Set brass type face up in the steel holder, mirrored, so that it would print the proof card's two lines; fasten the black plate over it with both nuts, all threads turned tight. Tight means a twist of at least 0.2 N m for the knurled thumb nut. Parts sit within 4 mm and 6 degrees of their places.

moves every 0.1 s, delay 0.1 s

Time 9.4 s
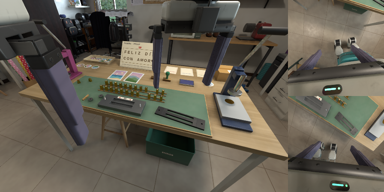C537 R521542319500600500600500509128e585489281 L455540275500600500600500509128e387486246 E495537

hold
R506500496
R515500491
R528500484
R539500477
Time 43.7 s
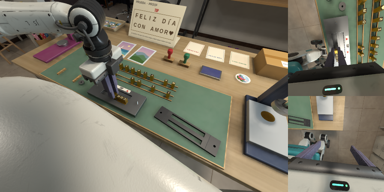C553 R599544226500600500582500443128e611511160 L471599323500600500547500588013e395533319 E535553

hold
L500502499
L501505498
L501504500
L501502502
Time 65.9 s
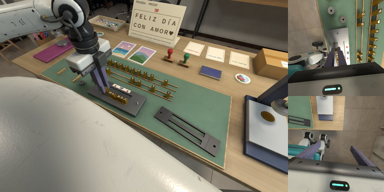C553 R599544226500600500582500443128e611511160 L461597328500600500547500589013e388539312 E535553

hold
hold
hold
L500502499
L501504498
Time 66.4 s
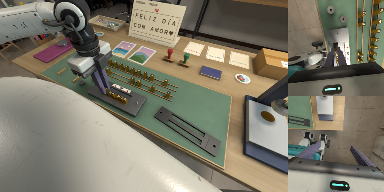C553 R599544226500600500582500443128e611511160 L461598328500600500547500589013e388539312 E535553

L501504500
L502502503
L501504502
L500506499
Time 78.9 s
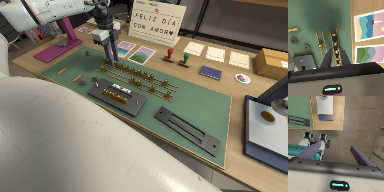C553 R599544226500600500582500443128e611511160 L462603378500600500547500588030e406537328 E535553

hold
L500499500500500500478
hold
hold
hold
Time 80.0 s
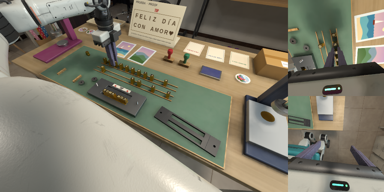C553 R599544226500600500582500443128e611511160 L462602378500600500547500588013e406537328 E535553

L500475497
L498475487
L496478474
L494486460
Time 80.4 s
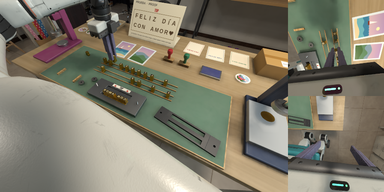C553 R599544226500600500582500443128e611511160 L461592374500600501547500588013e403535325 E535553

L493495450
L492499447
L492500447
L492501448
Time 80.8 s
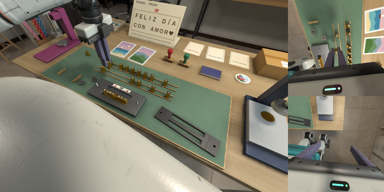C553 R599544226500600500582500443128e611511161 L458589353500600501547499588013e392538316 E535553

L493502451
L495505459
L496509470
L498514483
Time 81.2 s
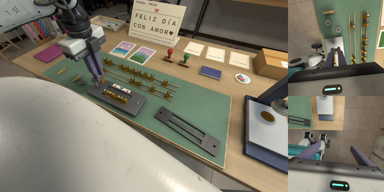C553 R599544226500600500582500443128e611511161 L455591334500600501547499588013e386540309 E535553

L499517494
L500515500
L500510500
L500504500
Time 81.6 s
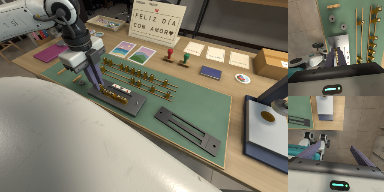C553 R599544226500600500582500443128e611511161 L455597331500600500546500589013e385540307 E535553

hold
hold
L501500499
L502501498
L502503498
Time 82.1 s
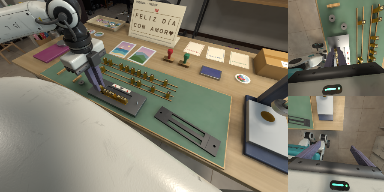C553 R599544226500600500582500443128e611511160 L455598331500600500547500589013e385540307 E535553

L501504499
L501503501
L502502502
L501504502
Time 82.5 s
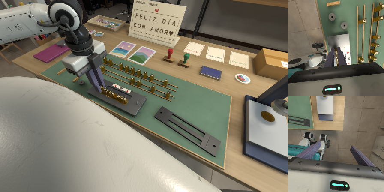C553 R599544226500600500582500443128e611511161 L456599331500600500547500588013e385540308 E535553

L500504500
L500504499
L499504499
L499503499
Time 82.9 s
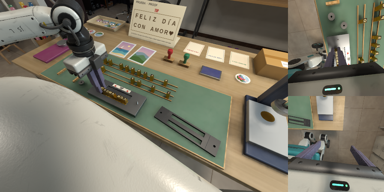C553 R599544226500600500582500443128e611511161 L456601331500600500547500589013e385540307 E535553

L500501500
hold
hold
L500500500500500500510
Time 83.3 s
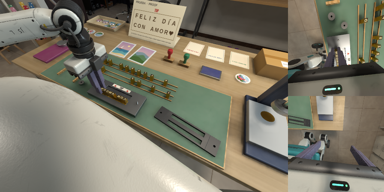C553 R599544226500600500582500443128e611511161 L456602331500600500547500589013e385540307 E535553

L500500500500500500506
hold
hold
L500495500
L500485500
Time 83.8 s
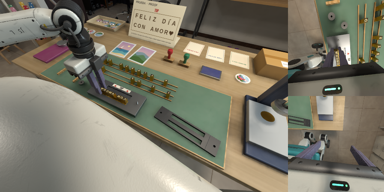C553 R599544226500600500582500443128e611511161 L456602331500600500547500588019e385540307 E535553

L506481503500500500511
L517484510
L527490516
Re500501500 L535496520e530490532
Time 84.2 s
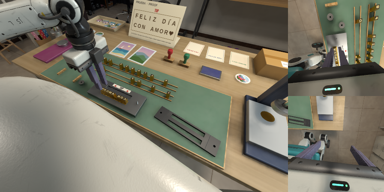C553 R599544226500600500582500443128e611511161 L459595333500600500547500588031e388539312 E535553

L538500522e534487531
L539499524e534489528
L535501521
L530503517
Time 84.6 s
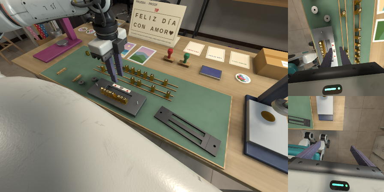C553 R599543226500600500582500443128e611511161 L477593343499600499547501588030e406533328 E535553

L522505513
L514508508
L507507504
hold
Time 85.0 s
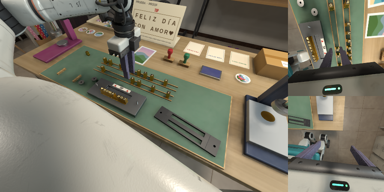C553 R598544226500600500582500443128e611511161 L485596348499600500547501588030e412533331 E535553

L500501500
hold
hold
L500508500
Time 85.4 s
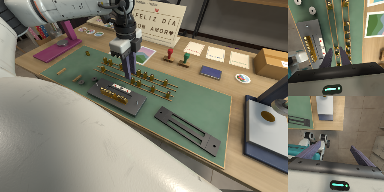C553 R599544226500600500582500443128e611511161 L486597348500600500547500588030e413534332 E535553

L500515500
L500517500
L500514500
L500508500
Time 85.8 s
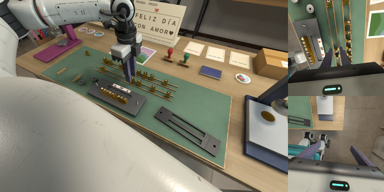C553 R599544226500600500582500443128e611511161 L486603348500600500547500588030e413536332 E535553

hold
hold
L500500500500500500477
hold
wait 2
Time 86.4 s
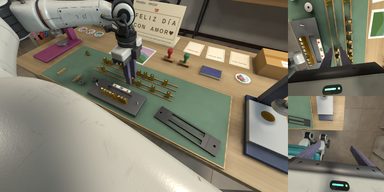C553 R599544226500600500582500443128e611511161 L486604348500600500547500588030e412536332 E535553

hold
hold
L500499500
L500494500
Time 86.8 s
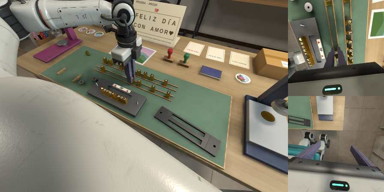C553 R599544226500600500582500443128e611511161 L486604348500600500547500588013e412536332 E535553

L500487500
L500479500
L500474498
L499474487
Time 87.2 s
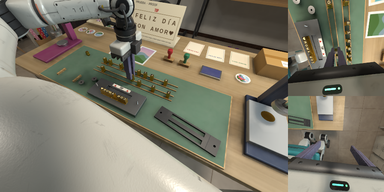C553 R599544226500600500582500443128e611511161 L486597348500600500547500589013e412535332 E535553

L497479473
L495488461e493493495
L495496455
L496504460
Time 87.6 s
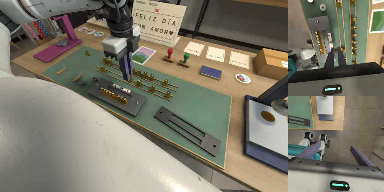C553 R599544226500600500582500443128e611511161 L484590332500600501547499588013e410531330 E535553

L497509470
L498514484
L499517495
L500514499
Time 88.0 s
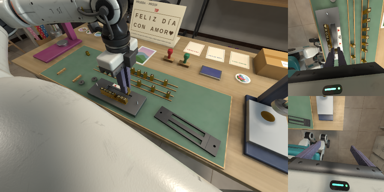C553 R599544226500600500582500443128e611511161 L483594324500600500547500588013e409532329 E535553

L500509500
L500505500
hold
hold
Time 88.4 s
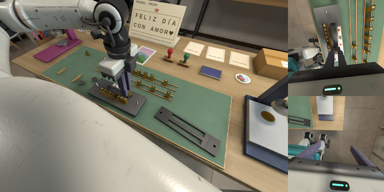C553 R599544226500600500582500443128e611511161 L483598324500600500547500588013e408534329 E535553

hold
L501502499
L501504499
L501504500
L502502502
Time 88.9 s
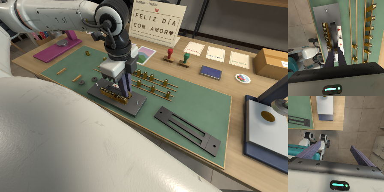C553 R599544226500600500582500443128e611511161 L483599324500600500547500589013e409534329 E535553

L502504502
L501506500
L501505499
L501503498
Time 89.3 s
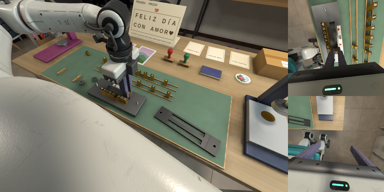C553 R599544226500600500582500443128e611511161 L484601324500600500547500589013e409535330 E535553

L501502499
L501501499
hold
hold
L500500500500500500500
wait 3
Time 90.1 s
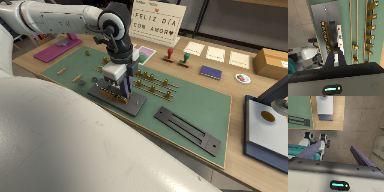C553 R599544226500600500582500443128e611511161 L484601324499600500547500589013e410535330 E535553

L500500500500500500510
L500500500500500500506
hold
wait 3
L500496500
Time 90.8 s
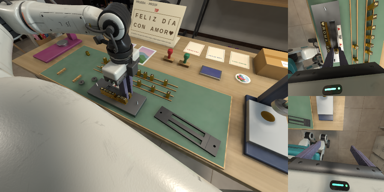C553 R599544226500600500582500443128e611511161 L484601324499600500547500588019e410535330 E535553

L501487500500500499500
L501481503500494499511
L501484513500477500500
L502490520500463500500
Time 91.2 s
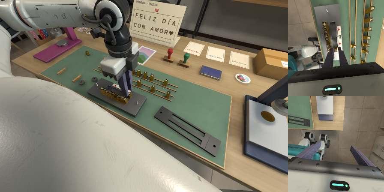C553 R599544226500600500582500443128e611511161 L484596325500600500539500592019e409534330 E535553

L503495522500458500500
L503498520500457500500
L502500519500457500500e503496501
L501500518500456500500
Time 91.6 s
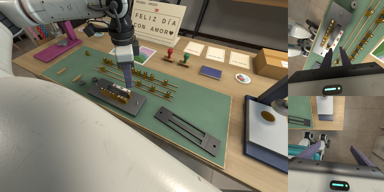C553 R599544226500600500582500443128e611511161 L485594335500600500469500595030e411533330 E535553

L502500517501456500500
L502500517501457500500
L502500517500457500500
L501500516500457500500
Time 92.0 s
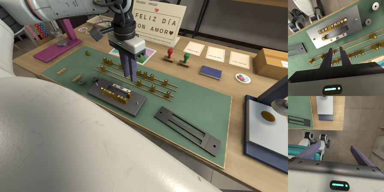C553 R599544226500600500582500443128e611511161 L486593343500600500417500556030e412532331 E535553

L501500516501457500500e503496501
L502500516501456500500
L502500517500456500500
L502500517500457500500
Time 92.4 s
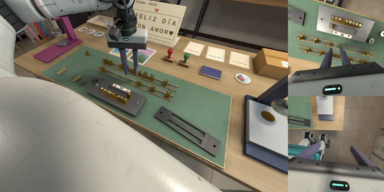C553 R599544226500600500582500443128e611511161 L487594350500600500400500493030e414532332 E535553

L502500518501457500500
L502500519501457500500
L502502521500457500500e507498503
L502504520500460500500e508496503
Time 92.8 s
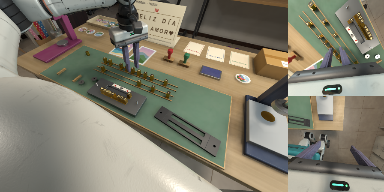C553 R599544226500600500582500443128e611511161 L488594359500600500426500433030e417531333 E535553

L501507516500467500500
L501508511501478500500
L500505506501489500500
L500501502500497500500
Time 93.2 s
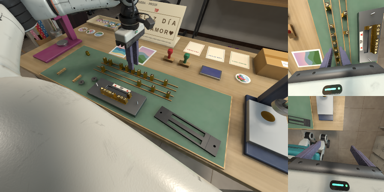C553 R599544226500600500582500443128e611511161 L488597364500600500453500412030e419531334 E535553

L500500500
hold
L500503500
L500510500
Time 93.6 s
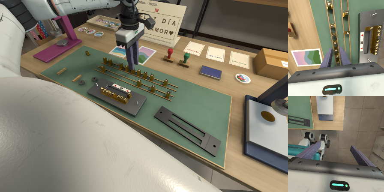C553 R599544226500600500582500443128e611511161 L488597364500600500454500411030e419531334 E535553

L500516500
L500516501
L500512501500500500478
L500507500
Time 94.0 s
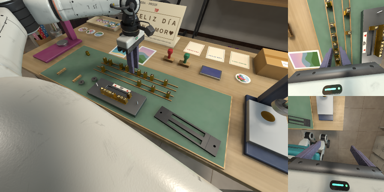C553 R599544226500600500582500443128e611511161 L488603364500600500453500411030e419534335 E535553

hold
hold
hold
hold
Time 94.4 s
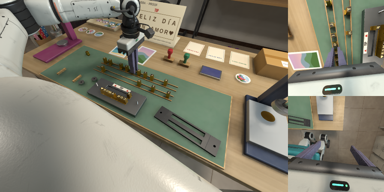C553 R599544226500600500582500443128e611511161 L488604364500600500453500412013e419534335 E535553

L500497500
L500491500500500500495
L500484500
L500477500
L499475498500506500500
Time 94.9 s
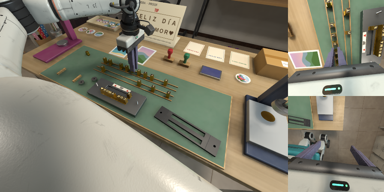C553 R599544226500600500582500443128e611511161 L488599364500600500453500412013e419532334 E535553

L498477491500522500500
L497483485500536500500
L496490482500541500500
L496495481500542500500e492497496
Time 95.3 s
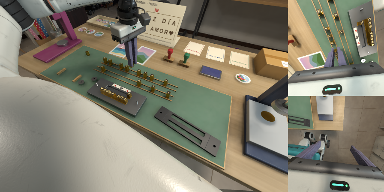C553 R599544226500600500582500443128e611511161 L487590359500600500424500435013e416531333 E535553

L496498482500542501500
L497499483499542501500
L497500484499542500500
L497500484499542500500
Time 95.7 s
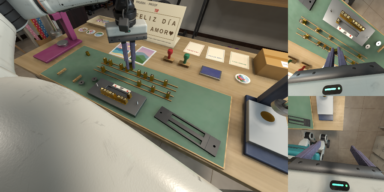C553 R599544226500600500582500443128e611511161 L486590353499600500401500486013e414531332 E535553

L497500484500542500500
L497500485500542500500
L496500485499541500500e493498496
L497499484499541500500
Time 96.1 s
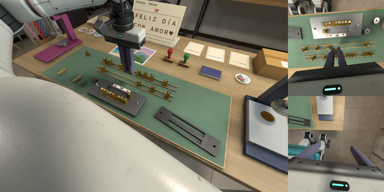C553 R599544226500600500582500443128e611511161 L484590346500600501412499548013e411532331 E535553

L497499484500542500500
L497500484500542500500
L496500484499542500500
L496500483499542500500
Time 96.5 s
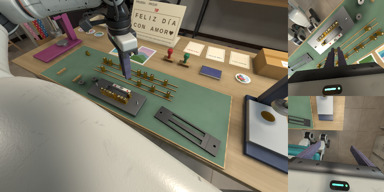C553 R599544226500600500582500443128e611511161 L483589339500600501457499590013e409532329 E535553

L496501481499542500500
L496503480500541500500
L496506480500539500500
L496510483499531500500e496501497
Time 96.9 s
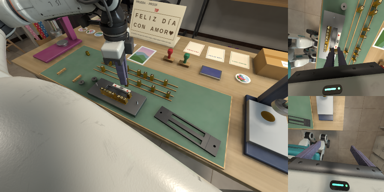C553 R599544226500600500582500443128e611511161 L481590329500600501527499596013e406534328 E535553

L498514491499516500500
L500516497
L500513500
L500508500500500500500
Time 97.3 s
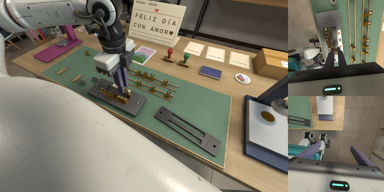C553 R599544226500600500582500443128e611511161 L480596326500600500546500589013e405535327 E535553

hold
hold
hold
L500502499
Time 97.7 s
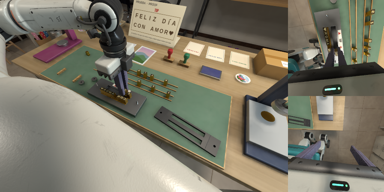C553 R599544226500600500582500443128e611511161 L480598326500600500547500588013e405535327 E535553

L499505499
L500504501
L502502503
L502504501
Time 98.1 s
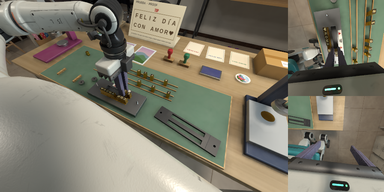C553 R599544226500600500582500443128e611511161 L480599326500600500546500589013e405536327 E535553

L501505499
L501504498
L501503498
L501502499
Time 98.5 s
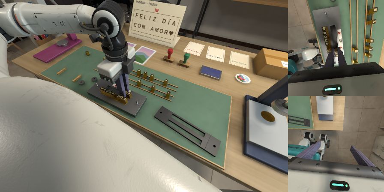C553 R599544226500600500582500443128e611511161 L481601326500600500546500589013e406536328 E535553

hold
hold
L501500499500500500510
L501500499500500500506
hold
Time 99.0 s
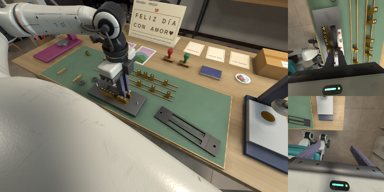C553 R599544226500600500582500443128e611511161 L481601326499600500547500589013e406536328 E535553

hold
hold
hold
L500499500
L499490500
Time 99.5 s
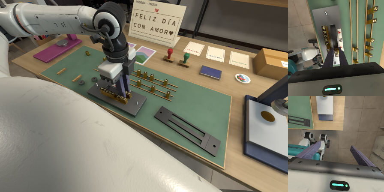C553 R598544226500600500582500443128e611511161 L481601326500600500547500588019e406536328 E535553

L501481502500500499511
L510481510
L520487520
L529494529e529492515
